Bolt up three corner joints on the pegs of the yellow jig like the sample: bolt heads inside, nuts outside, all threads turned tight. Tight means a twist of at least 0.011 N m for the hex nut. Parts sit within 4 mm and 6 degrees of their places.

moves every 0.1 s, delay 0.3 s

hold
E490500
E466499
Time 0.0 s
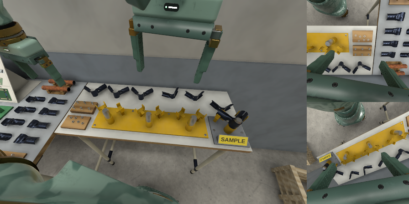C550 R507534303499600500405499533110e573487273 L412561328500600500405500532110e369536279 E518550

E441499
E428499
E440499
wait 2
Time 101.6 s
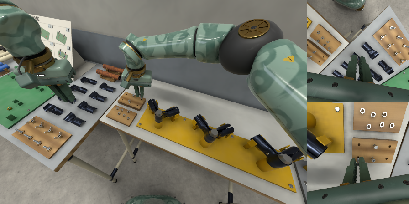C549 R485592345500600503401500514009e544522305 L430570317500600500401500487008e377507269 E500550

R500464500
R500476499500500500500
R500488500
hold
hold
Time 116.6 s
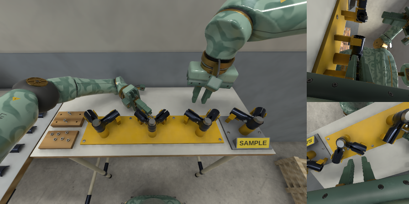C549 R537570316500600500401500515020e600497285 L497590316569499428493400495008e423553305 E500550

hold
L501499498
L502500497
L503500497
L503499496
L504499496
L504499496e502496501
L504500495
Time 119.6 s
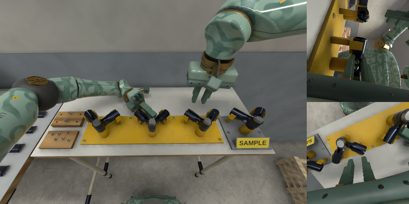C549 R537570316500600500401500515020e600497285 L502590311569499427493400495015e424552305 E500550

L494499505
L497497503
L499494500
L501491498
L503494496
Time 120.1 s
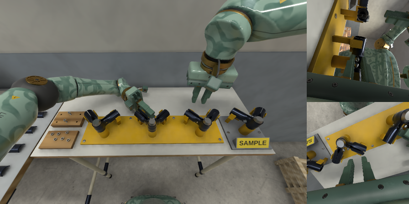C549 R537570316500600500401500515020e600497285 L500590313568500427494400494015e423551305 E500550

L505497495
L505499495
L503499497
L501500498
L500499500
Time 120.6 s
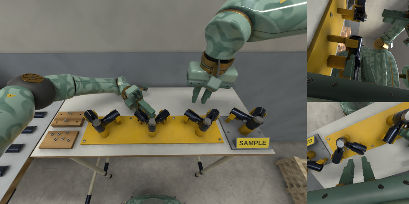C549 R537570316500600500401500515020e600497285 L501587312568500427494400494015e422550305 E500550

L497498503
L495495506
L496491504501500501500
L498486500503500502500
L500481494507500507500
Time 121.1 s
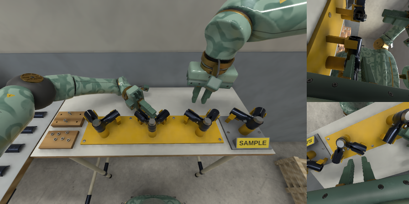C549 R537570316500600500401500515020e600497285 L501587312568500427494400494015e422550305 E500550

L500477489513501512500e484454500
L498478487518503514500e487448498
L496481489520507512505e496452497
L492488497522516504500e512467501
L489494504524525498500
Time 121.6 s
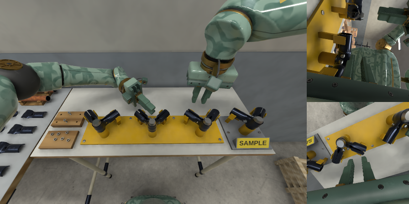C549 R537570316500600500401500515020e600497285 L501579311567515428504402483015e417537305 E500550

L488497509524530495500
L488498511524532493500
L487498511524532493500
L487498512524532493500e521479498
L488498514524532493500e517477496
